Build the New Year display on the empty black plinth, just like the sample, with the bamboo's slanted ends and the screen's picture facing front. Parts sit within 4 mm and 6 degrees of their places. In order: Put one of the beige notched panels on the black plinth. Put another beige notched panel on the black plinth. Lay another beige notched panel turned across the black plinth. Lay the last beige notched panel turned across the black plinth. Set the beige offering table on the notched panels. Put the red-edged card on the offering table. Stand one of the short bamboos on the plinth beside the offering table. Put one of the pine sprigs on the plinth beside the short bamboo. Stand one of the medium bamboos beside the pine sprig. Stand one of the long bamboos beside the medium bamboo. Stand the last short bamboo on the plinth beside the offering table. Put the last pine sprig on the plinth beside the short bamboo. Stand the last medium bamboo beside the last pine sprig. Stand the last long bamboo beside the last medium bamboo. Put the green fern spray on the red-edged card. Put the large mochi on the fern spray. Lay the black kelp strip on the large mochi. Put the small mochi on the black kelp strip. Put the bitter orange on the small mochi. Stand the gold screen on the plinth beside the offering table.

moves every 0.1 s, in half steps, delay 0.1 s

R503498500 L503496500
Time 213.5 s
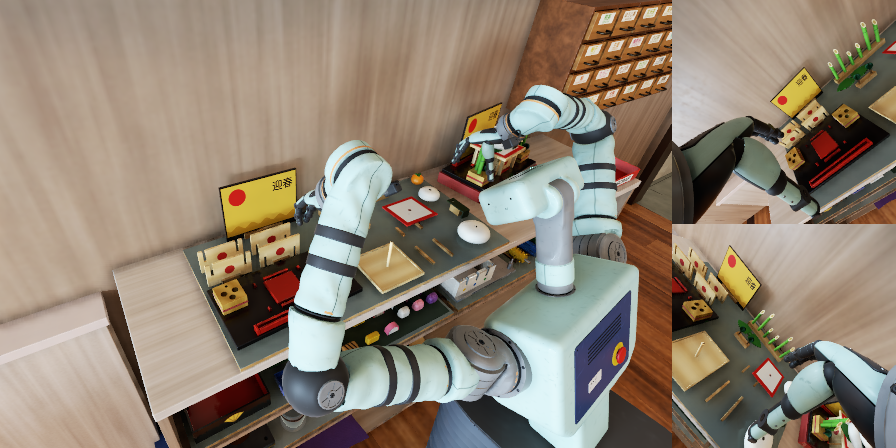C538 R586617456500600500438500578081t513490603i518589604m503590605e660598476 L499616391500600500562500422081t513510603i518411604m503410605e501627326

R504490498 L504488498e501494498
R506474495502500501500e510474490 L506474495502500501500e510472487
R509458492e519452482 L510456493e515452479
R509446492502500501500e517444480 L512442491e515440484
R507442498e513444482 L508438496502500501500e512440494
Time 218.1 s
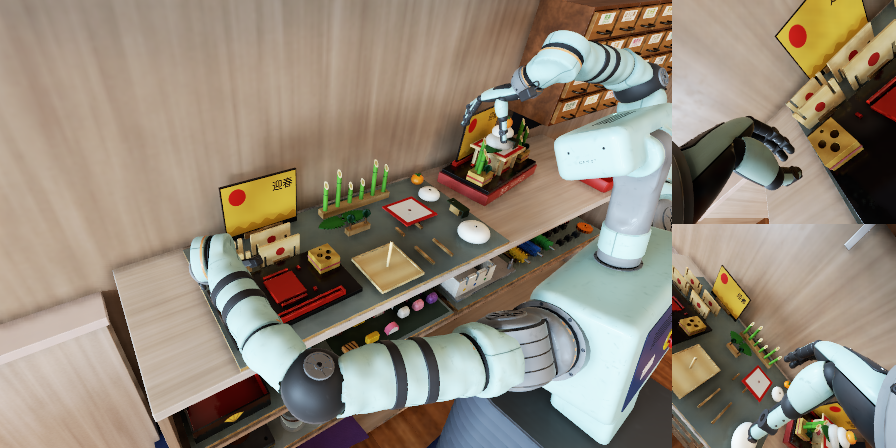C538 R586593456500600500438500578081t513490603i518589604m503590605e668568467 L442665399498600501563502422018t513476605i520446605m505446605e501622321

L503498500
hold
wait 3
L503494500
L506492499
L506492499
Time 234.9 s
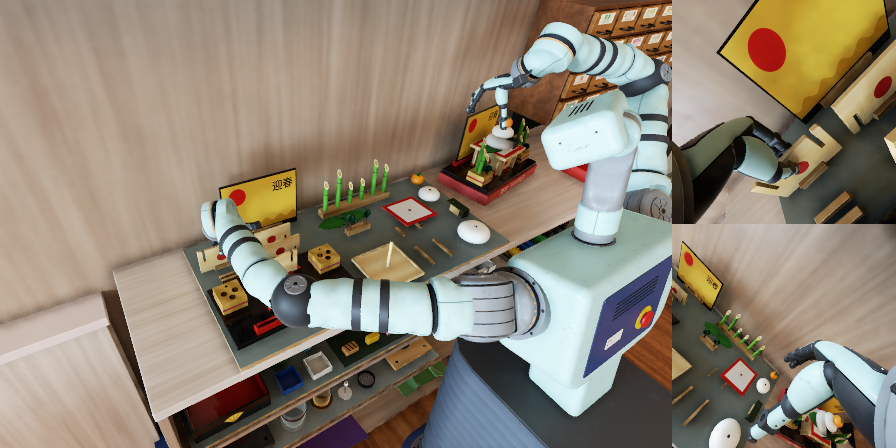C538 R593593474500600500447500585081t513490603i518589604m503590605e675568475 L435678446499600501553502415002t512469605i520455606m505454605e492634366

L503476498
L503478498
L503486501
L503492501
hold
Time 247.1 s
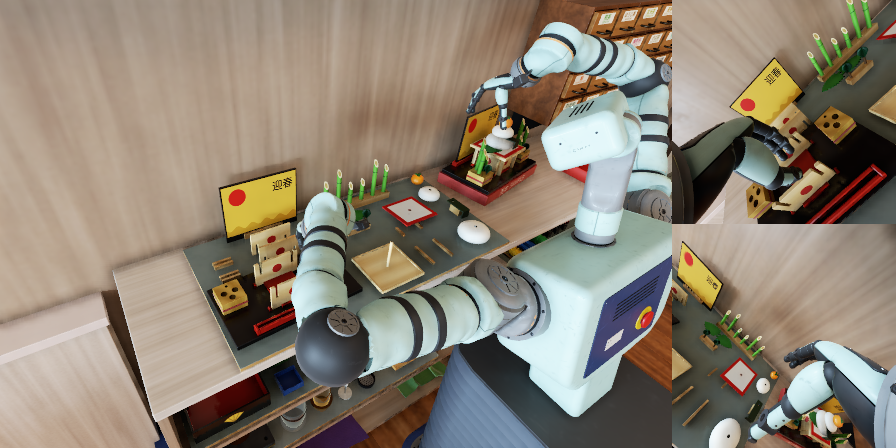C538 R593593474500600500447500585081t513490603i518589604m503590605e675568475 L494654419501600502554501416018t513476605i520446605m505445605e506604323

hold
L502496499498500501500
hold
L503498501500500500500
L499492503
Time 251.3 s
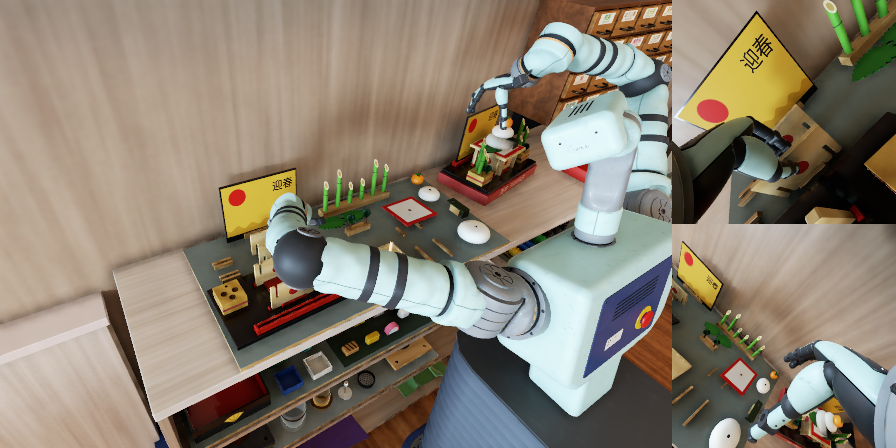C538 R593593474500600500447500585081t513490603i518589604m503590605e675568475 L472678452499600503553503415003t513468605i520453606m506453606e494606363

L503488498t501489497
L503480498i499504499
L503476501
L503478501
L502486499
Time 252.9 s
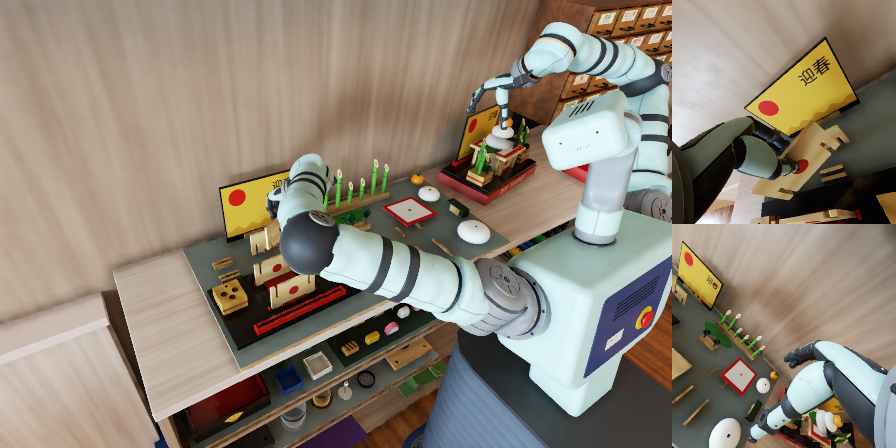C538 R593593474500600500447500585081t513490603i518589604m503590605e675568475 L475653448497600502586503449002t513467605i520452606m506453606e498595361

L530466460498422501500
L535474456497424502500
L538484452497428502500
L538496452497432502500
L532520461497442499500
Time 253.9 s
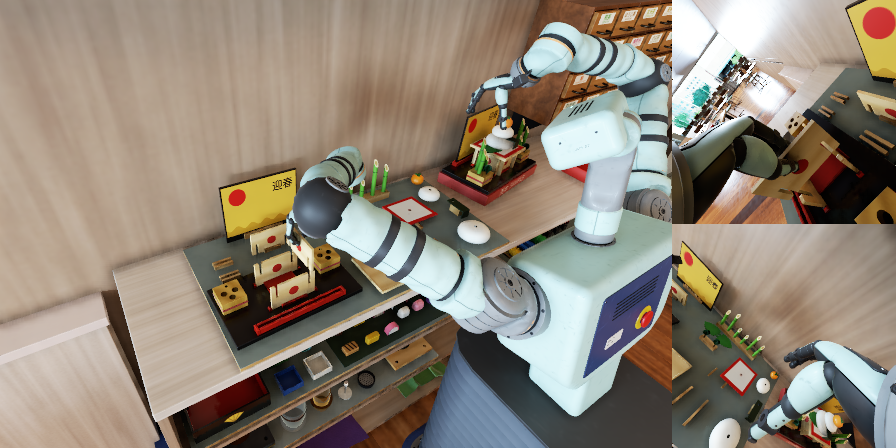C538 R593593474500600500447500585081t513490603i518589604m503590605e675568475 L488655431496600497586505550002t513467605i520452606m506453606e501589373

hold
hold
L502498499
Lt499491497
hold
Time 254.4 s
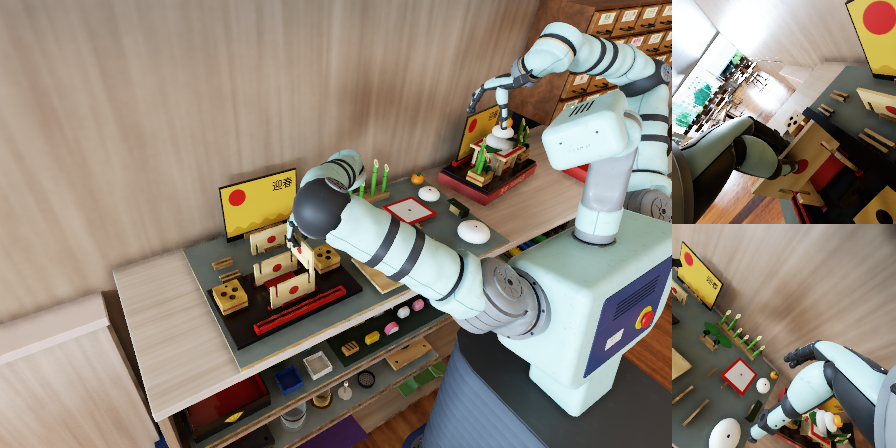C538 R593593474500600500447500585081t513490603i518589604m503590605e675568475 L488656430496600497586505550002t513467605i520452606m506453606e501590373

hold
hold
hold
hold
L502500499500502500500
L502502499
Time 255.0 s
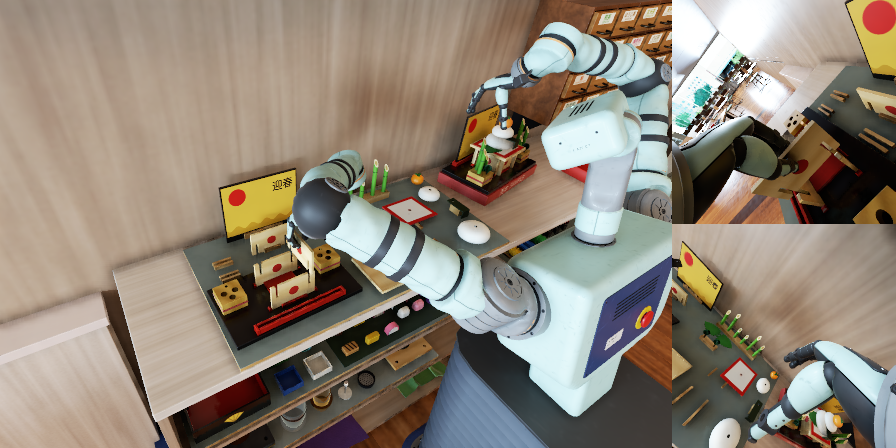C538 R593593474500600500447500585081t513490603i518589604m503590605e675568475 L488656430496600497586505550002t513467605i520452606m506453606e501590373

L502502499
L503502498
L503502498
L502502499
L502504499
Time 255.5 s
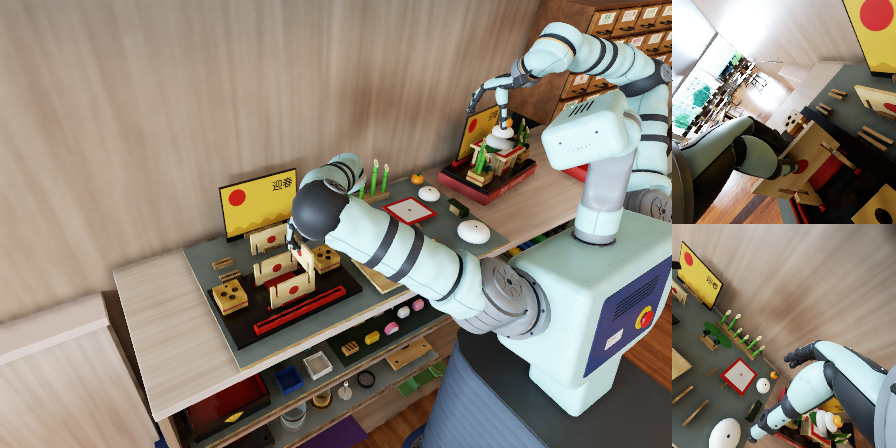C538 R593593474500600500447500585081t513490603i518589604m503590605e675568475 L488658430496600497587505549002t513467605i520452606m506453606e501590374

L503506498503500501500
L503506498504500502500
L502506496
L502506496501500502500
L503504498503500501500
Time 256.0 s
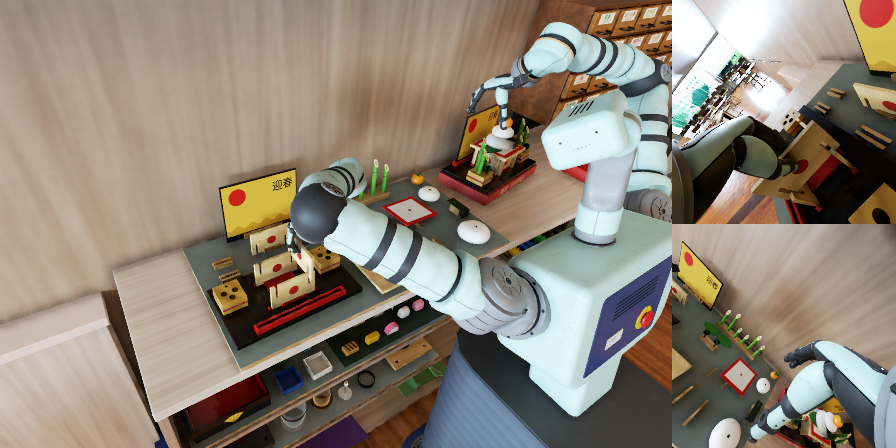C538 R593593474500600500447500585081t513490603i518589604m503590605e675568475 L488660430495600498587505550002t513467605i520452606m506453606e500592373

L503504498503500501500
L503506498
L503506498502500503500
L503506498
L502506496
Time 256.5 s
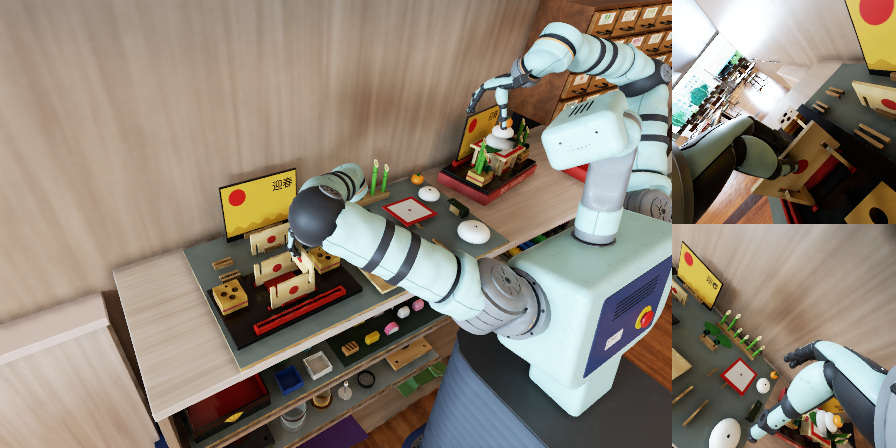C538 R593593474500600500447500585081t513490603i518589604m503590605e675568475 L488663430494600501587505550002t513467605i520452606m506453606e499593373

L503506498
L502502499
hold
L502498499
hold
hold
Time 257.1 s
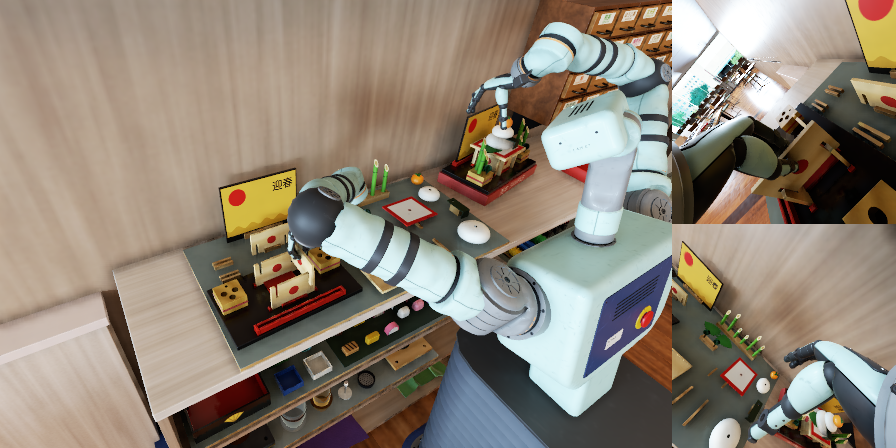C538 R593593474500600500447500585081t513490603i518589604m503590605e675568475 L488664430494600501587505550002t513467605i520452606m506453606e499594373

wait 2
L502498499500498500500
hold
L503500498
L503502498
L502502499
L502500499
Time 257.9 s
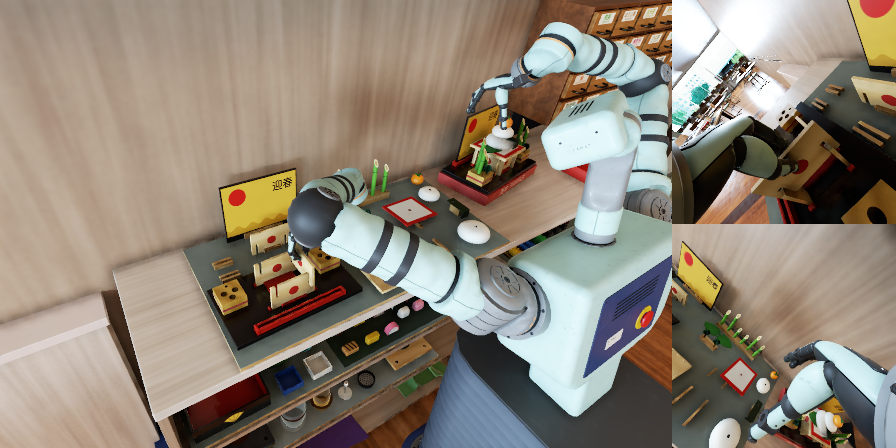C538 R593593474500600500447500585081t513490603i518589604m503590605e675568475 L488665430494600501586505550002t513467605i520452606m506453606e499594374

L502500499
L502500499
L502502499
L502504499
L503504501
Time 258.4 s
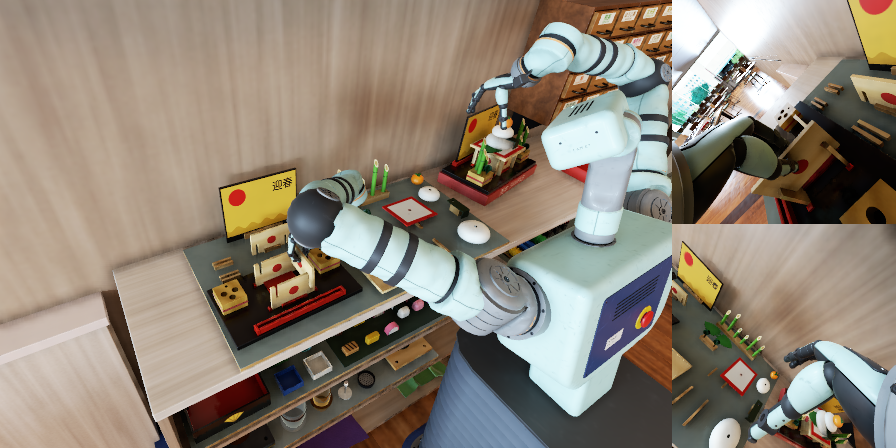C538 R593593474500600500447500585081t513490603i518589604m503590605e675568475 L488667430494600501586505550002t513467605i520452606m506453606e499595374

L501506502499500498500
L500506500498500497500
L500506500496500498500t501491497
L501506502496500498500
L501506502
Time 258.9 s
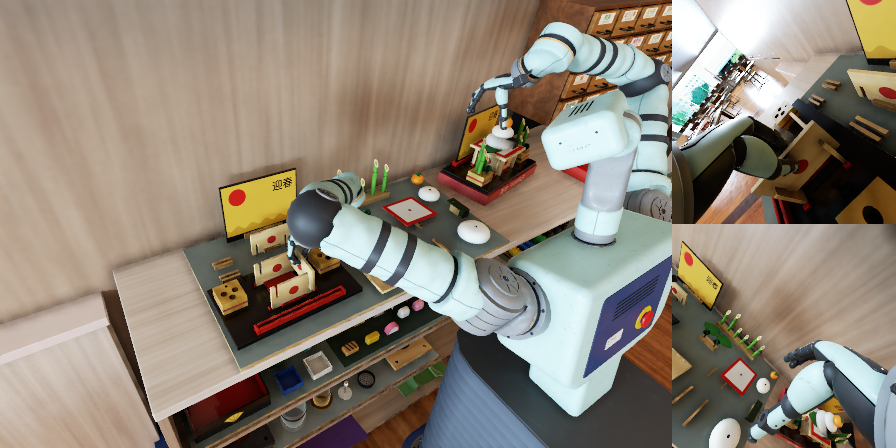C538 R593593474500600500447500585081t513490603i518589604m503590605e675568475 L488669430495600499586505550002t513467605i520452606m506453606e499596376

L502506499499500498500
L502506499
L502506499
L502506499
L502506499
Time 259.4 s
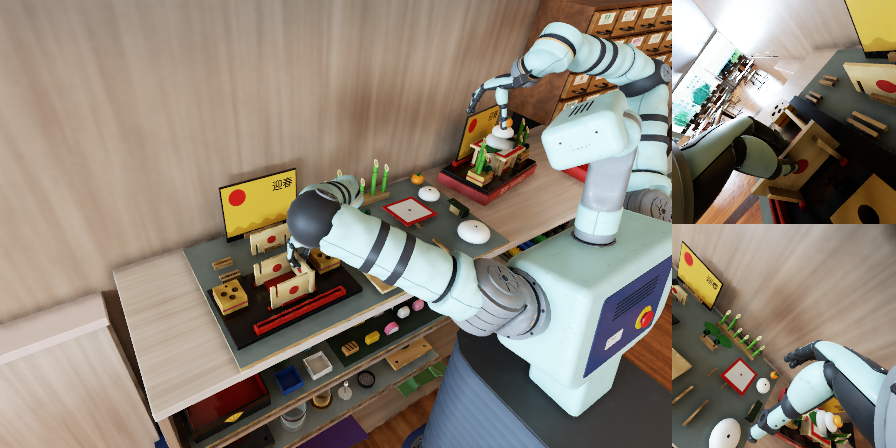C538 R593593474500600500447500585081t513490603i518589604m503590605e675568475 L488672430497600497586504550002t513467605i520452606m506453606e498598377

L502506499
L503506498
L503504498
hold
hold
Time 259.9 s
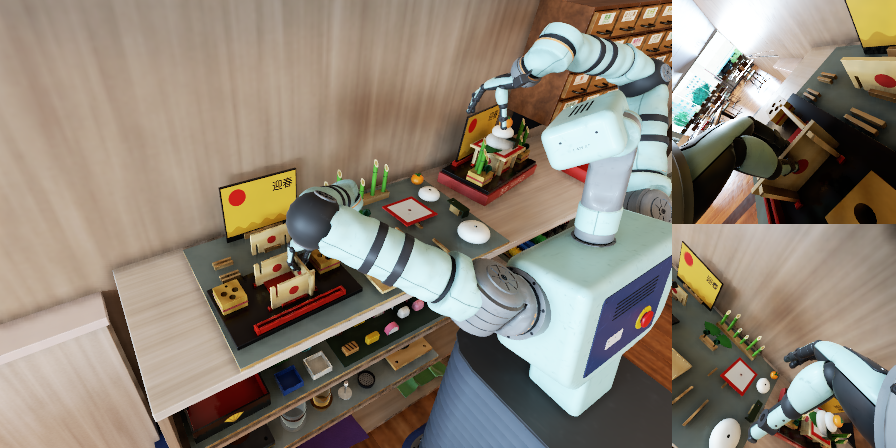C538 R593593474500600500447500585081t513490603i518589604m503590605e675568475 L488675430497600497586504550002t513467605i520452606m506453606e498599378

hold
Lt500496499i500502499m499503499
Lt499500500i500501500m500501500
Lt500501500i500499500m500499500
L502498499t500501500i500498500m500498500
Lt500502500i500497500m500497500
Lt500503500i500497500m500497500
Lt500508499i500493500m500493499
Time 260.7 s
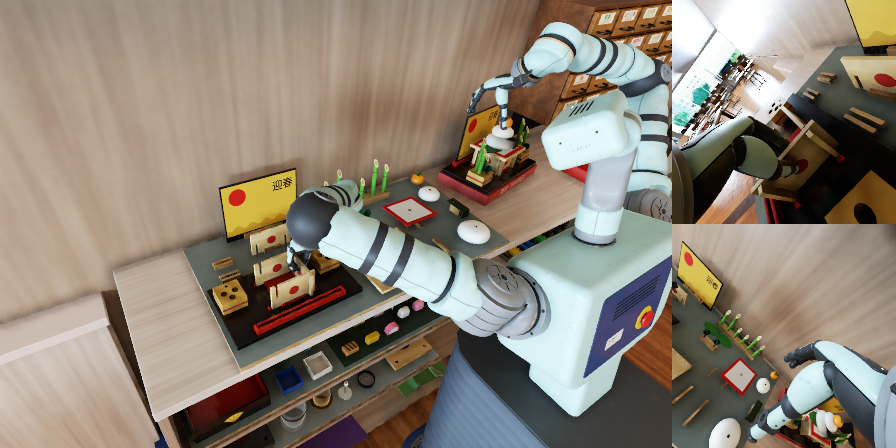C538 R593593474500600500447500585081t513490603i518589604m503590605e675568475 L488675430497600497586504550006t513469605i520450606m506451606e498599378

Li500496500m500495499
Li500498500
Lt500502500
L502486499
L502466499
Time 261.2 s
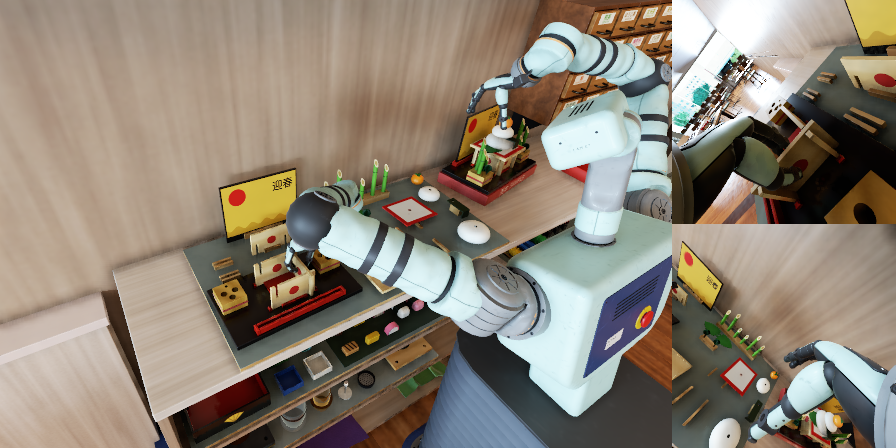C538 R593593474500600500447500585081t513490603i518589604m503590605e675568475 L488675430497600497586504550019t513476604i520445606m506445605e498599378

L501452502500504500500
L499442503500510500500
L492444510500520500500
L484452526500532500500
L474464537500546500500
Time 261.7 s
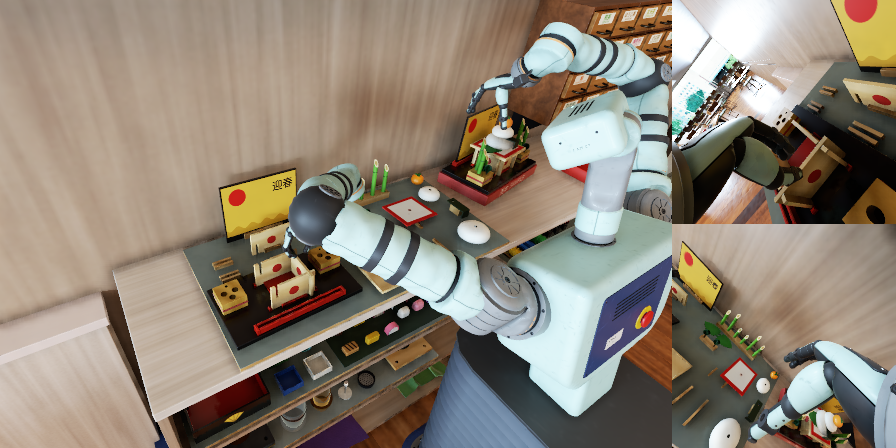C538 R593593474500600500447500585081t513490603i518589604m503590605e675568475 L487663432497600498590504543019t513476605i520445606m506445605e499593374

L467474547500560500500
L463482552502568499500
L463490552502572499500
L465496548503574501500
L465500548503574501500
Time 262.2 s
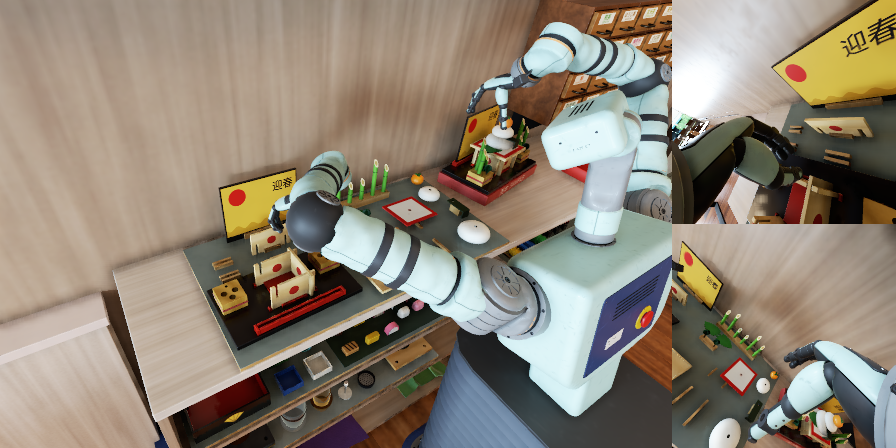C538 R593593474500600500447500585081t513490603i518589604m503590605e675568475 L478657445497600499599503487019t513476605i520445606m506445605e498594370

L465504551502572499500
L464512554503572498500
L466522550503566498500
L471536542503554501500
L480540528503540501500e495530528
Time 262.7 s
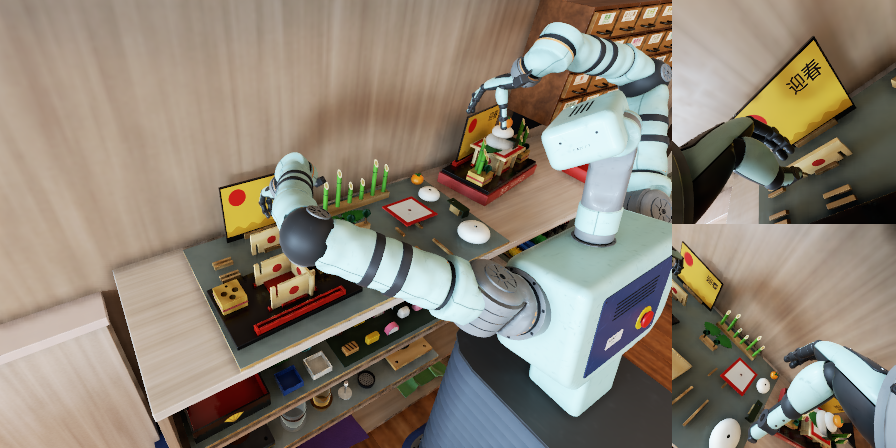C538 R593593474500600500447500585081t513490603i518589604m503590605e675568475 L468660460499600500569501428019t513476605i520445606m506445605e496601370

L492536513503522501500
L499524503503510501500
L502508499
L502500499
hold
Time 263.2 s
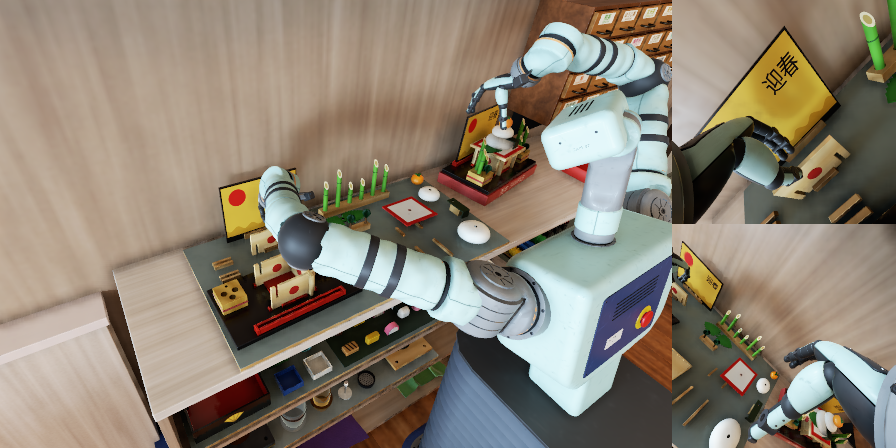C538 R593593474500600500447500585081t513490603i518589604m503590605e675568475 L465669464499600501553502415019t513476605i520445606m506445605e495606373

hold
hold
L504508499
L504520499
L503528501
L502532499
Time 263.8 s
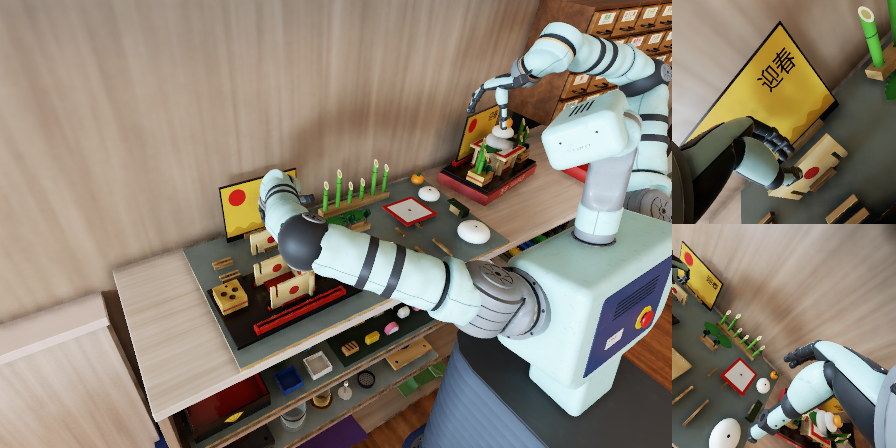C538 R593593474500600500447500585081t513490603i518589604m503590605e675568475 L465671464499600502553502415019t513476605i520445606m506445605e495607374

L502526499
L503516498
hold
hold
L503496501
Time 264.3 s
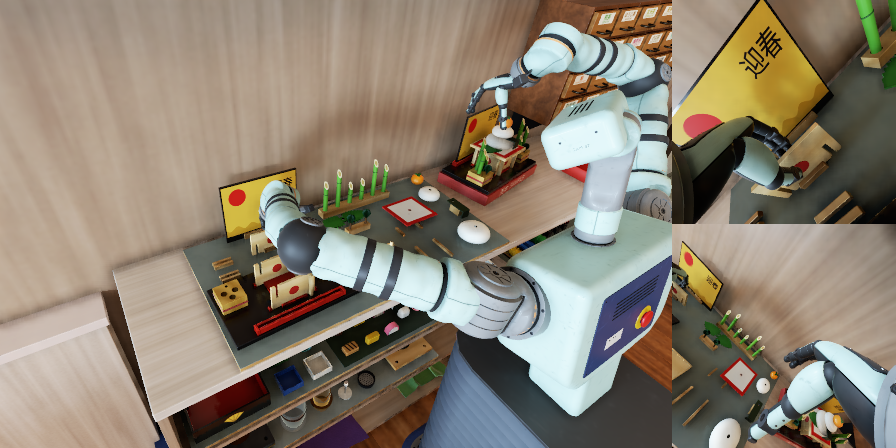C538 R593593474500600500447500585081t513490603i518589604m503590605e675568475 L465678464499600502553502415019t513476605i520445606m506445605e494610375

Lt500494500i500506500m500505500
hold
Lt499494500i500506500
Lt499494500i500507500m499505500
Lt500495500i500506500m500505500
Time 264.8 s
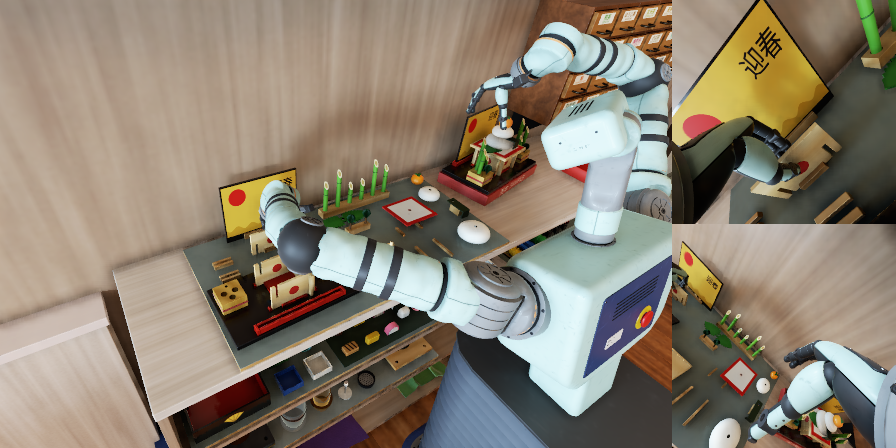C538 R593593474500600500447500585081t513490603i518589604m503590605e675568475 L465678464499600502553502415008t513470605i520451606m506450605e494610375

Lt500494499i500506499m500505500
L503492498t500499499i500502499m500505500
L503484498t500495499i499504499m500501500
L503478501t501491497i499505498m499502498
L503478501t501487496i498507498m499502498
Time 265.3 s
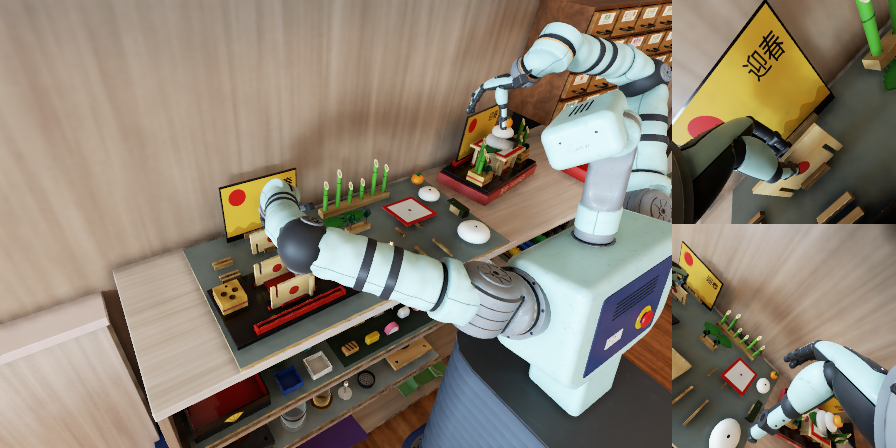C538 R593593474500600500447500585081t513490603i518589604m503590605e675568475 L465676464499600502553502415003t512470605i520454606m506454606e494609375

L503482498m499503498
L503488498m500504498
hold
Lm500505498
hold
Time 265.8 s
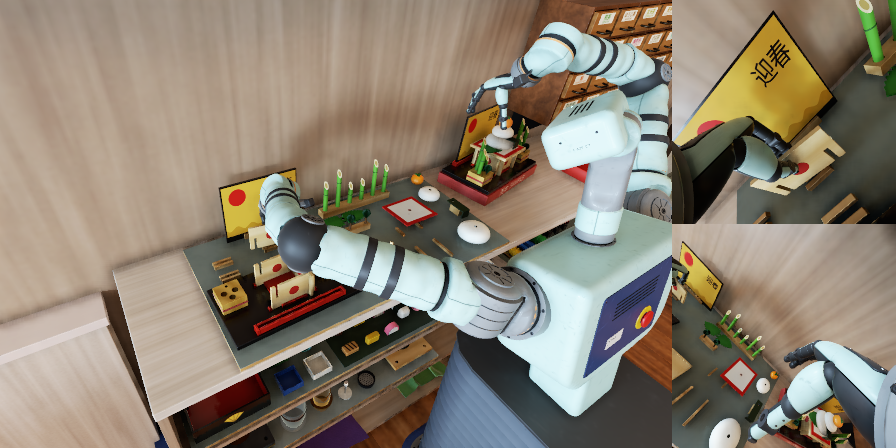C538 R593593474500600500447500585081t513490603i518589604m503590605e675568475 L465674464499600502553502415002t512468605i520455606m505453605e495608374

hold
L502478496500494500500
L504458492500484500500
L507440478501468502500
L508430465501454502500
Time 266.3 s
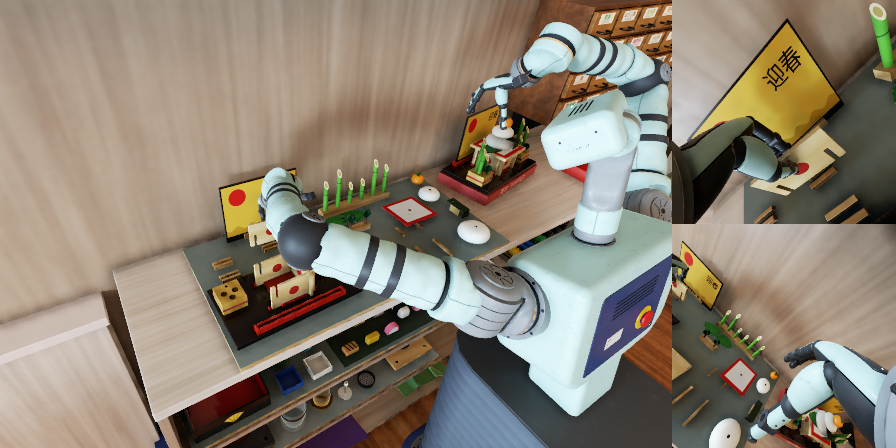C538 R593593474500600500447500585081t513490603i518589604m503590605e675568475 L465668463499600502561502420002t512468605i520455606m505453605e495606373

L510434452501440502500
L511444442501432502500
L509454438500428500500t503489497
L510462440500428500500
L511468439499428503500e512470511
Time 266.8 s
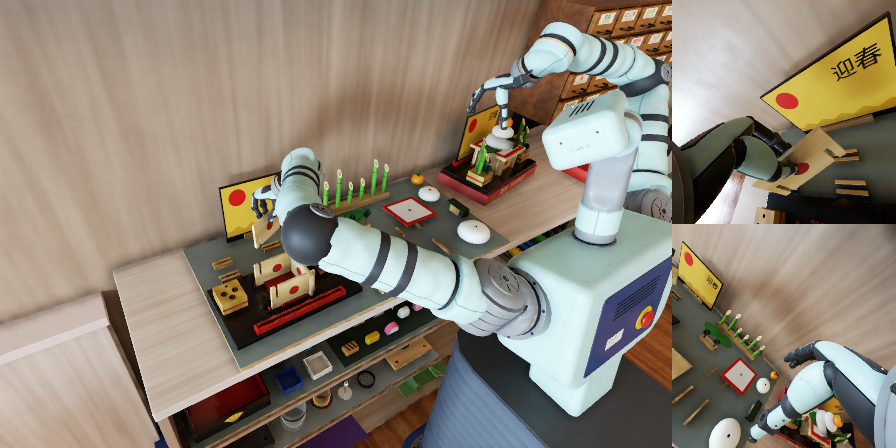C538 R593593474500600500447500585081t513490603i518589604m503590605e675568475 L467653448497600503595504469002t512468605i520455606m505453605e497597366

L512472436497426502500
L511472432498426501500
L512476429498428501500
L512486426497434502500
L512498429496440501500
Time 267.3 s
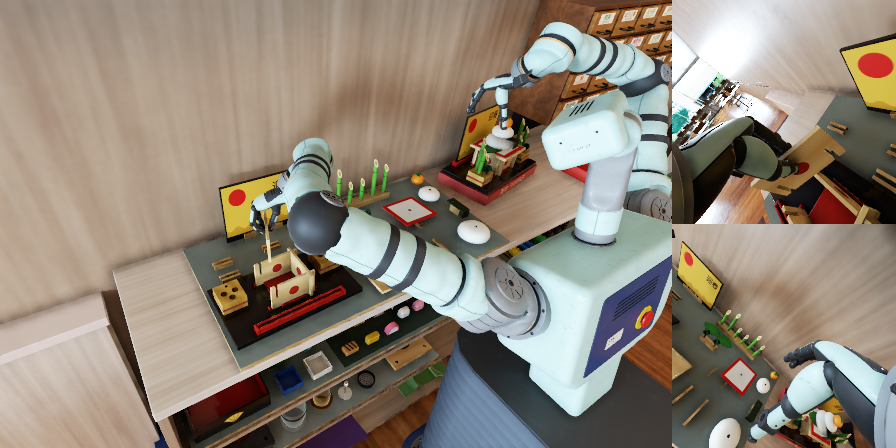C538 R593593474500600500447500585081t513490603i518589604m503590605e675568475 L469647430494600500593505536002t512468605i520455606m505453605e500590365

L511516442497452499500
L508532458497466499500
L504536478497482499500
L503530491498492501500
L503516498
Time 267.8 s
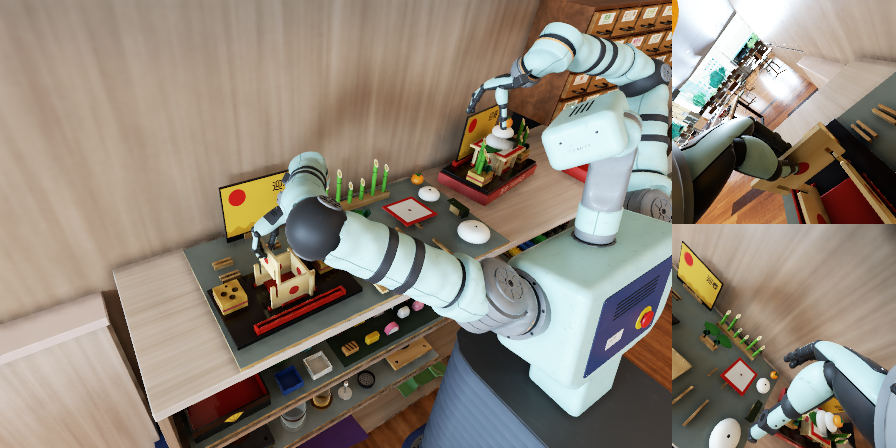C538 R593593474500600500447500585081t513490603i518589604m503590605e675568475 L470654418494600497576506564002t512468605i520455606m505453605e499591363

hold
hold
L503496498
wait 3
L502496499500502500500
L502496499500504500500
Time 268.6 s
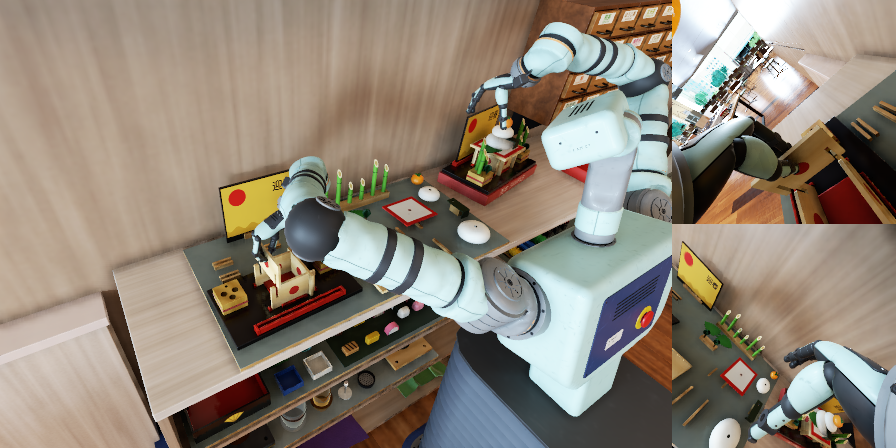C538 R593593474500600500447500585081t513490603i518589604m503590605e675568475 L470656418494600497576507565002t512468605i520455606m505453605e499592364

hold
hold
L502500499
L502502499
L503502501
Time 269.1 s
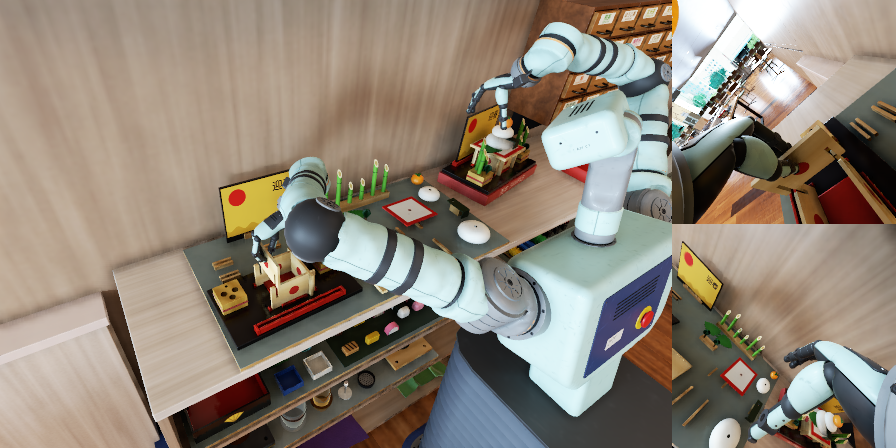C538 R593593474500600500447500585081t513490603i518589604m503590605e675568475 L470656418494600497577507564002t512468605i520455606m505453605e499592363

L504502499
L503502498
L503502498
L503504498
L503504498503500501500
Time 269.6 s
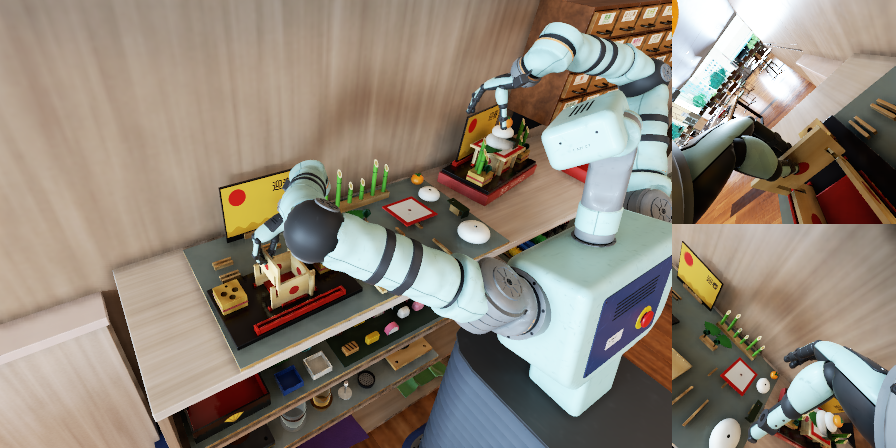C538 R593593474500600500447500585081t513490603i518589604m503590605e675568475 L470658418494600497577507564002t512468605i520455606m505453605e499593364

L503504498
L502506499
L502506499501500502500
L503506498504500502500
L503504498
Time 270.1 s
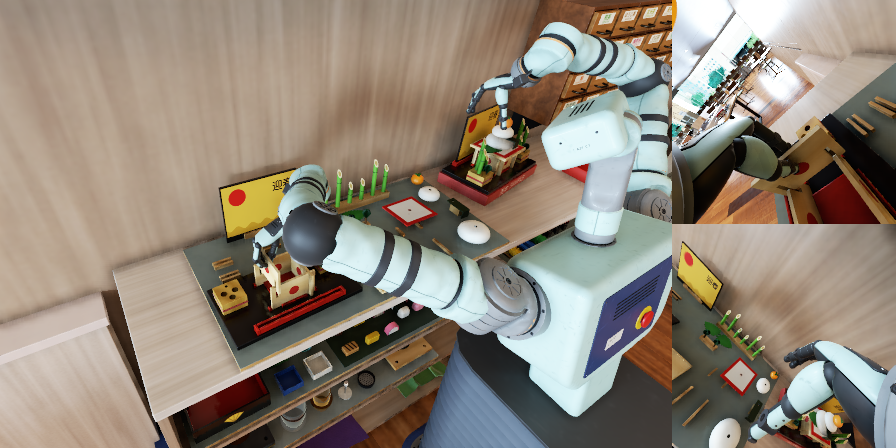C538 R593593474500600500447500585081t513490603i518589604m503590605e675568475 L470661418494600498577506564002t512468605i520455606m505453605e498594363

L503504498
L503506498501500502500
L503506498
L503506498501500502500
L503504498
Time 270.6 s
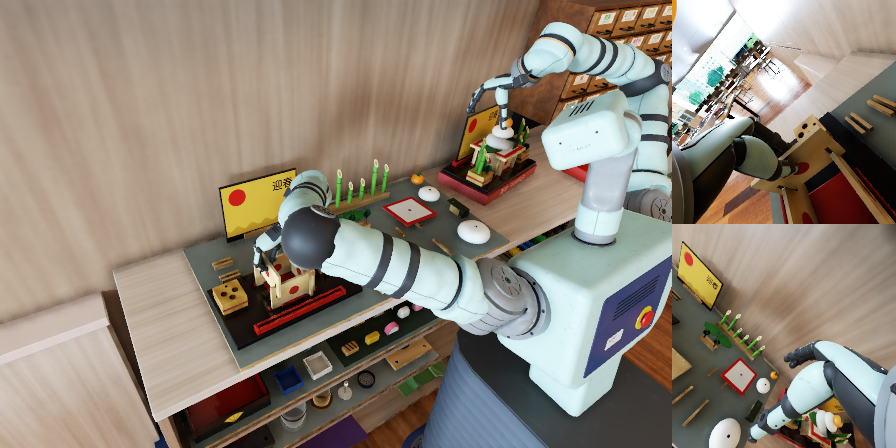C538 R593593474500600500447500585081t513490603i518589604m503590605e675568475 L470663418493600500577506564002t512468605i520455606m505453605e498595363

L502500499
L502498499
hold
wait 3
L503498501500502500500
hold
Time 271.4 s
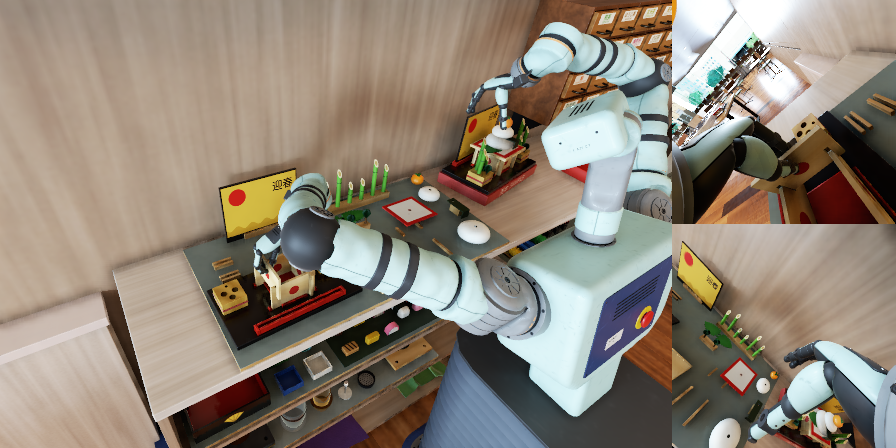C538 R593593474500600500447500585081t513490603i518589604m503590605e675568475 L470664418492600501577506564002t512468605i520455606m505453605e497596363

L504500499
L503502498
L502502499
L502500499
L503500498
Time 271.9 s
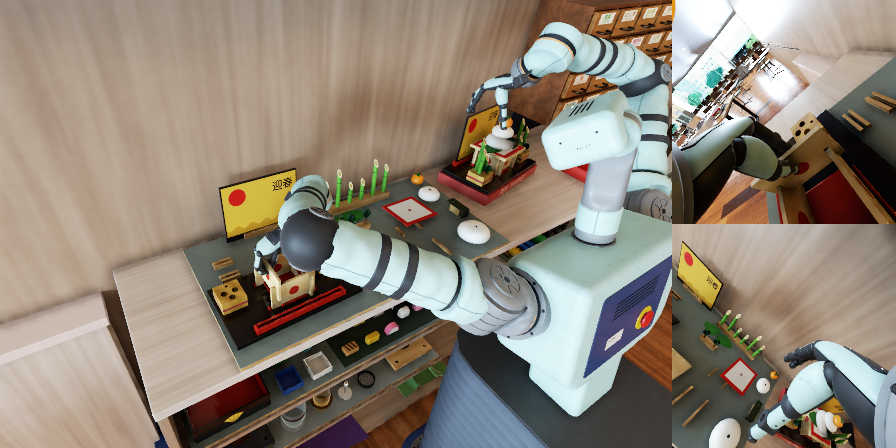C538 R593593474500600500447500585081t513490603i518589604m503590605e675568475 L470666418492600501577506563002t512468605i520455606m505453605e497596363

L503500498
L503500501
L503502501
L502504499499500498500
L500506500
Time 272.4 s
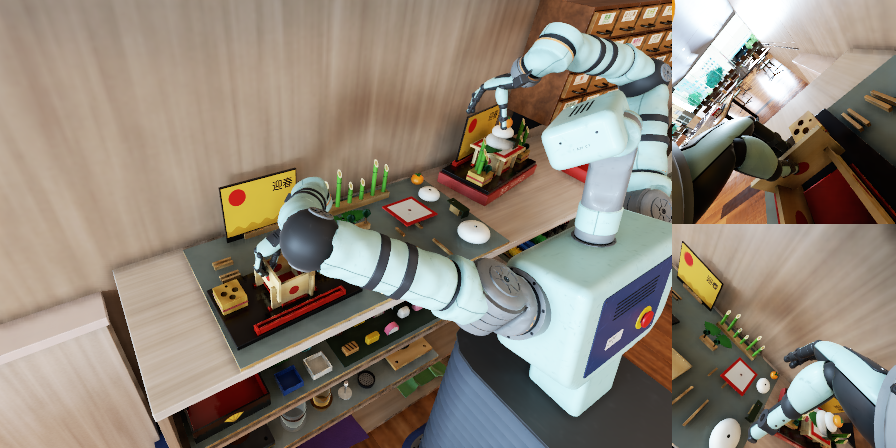C538 R593593474500600500447500585081t513490603i518589604m503590605e675568475 L470667418492600501577506563002t512468605i520455606m505453605e497597363

L501506502496500498500i499506498m499505497
L501506502
L501506502498500497500
L503506501
L502506499
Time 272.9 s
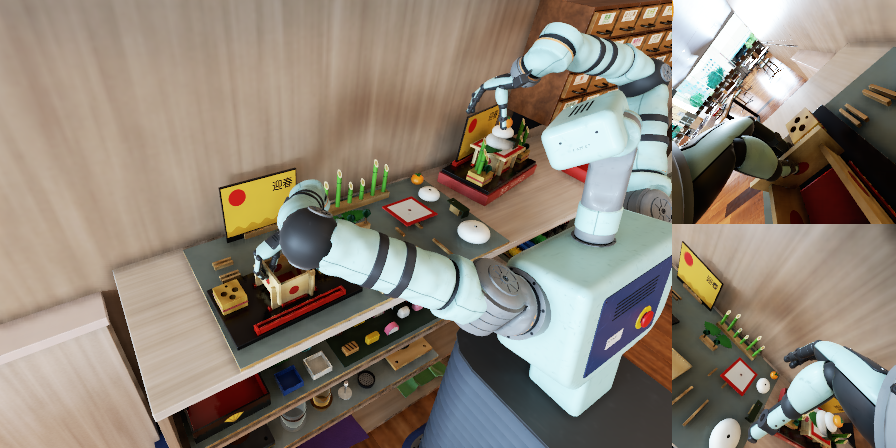C538 R593593474500600500447500585081t513490603i518589604m503590605e675568475 L470670418495600498577505563002t512468605i521455606m505453605e497598366

L502506499498500501500
L502506499
L502506499
L502504499
L503504498
